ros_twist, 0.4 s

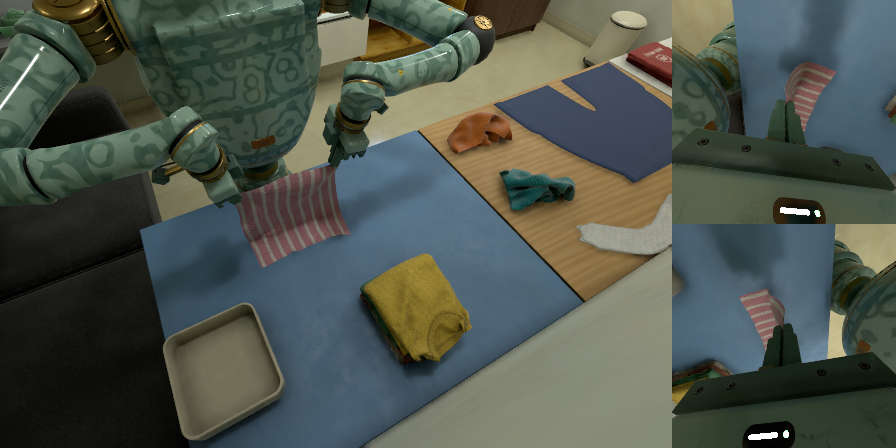R 294 -115 196, -17 17 -97, -99 -2 17, 2. L 289 124 196, -19 -17 -97, 98 -5 -18, 1. Base. Camera 777 -129 746, -49 27 -83, 45 89 2

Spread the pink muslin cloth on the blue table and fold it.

right_twist: {linear: {x: -0.066, y: 0.002, z: -0.071}, angular: {x: 0.00, y: 0.05, z: 0.02}}
right_gripper: {position: 0.005}
left_twist: {linear: {x: -0.066, y: 0.000, z: -0.070}, angular: {x: 0.00, y: 0.05, z: -0.01}}
left_gripper: {position: 0.004}
cmd_vel: {linear: {x: 0.000, y: 0.000}, angular: {z: 0.000}}
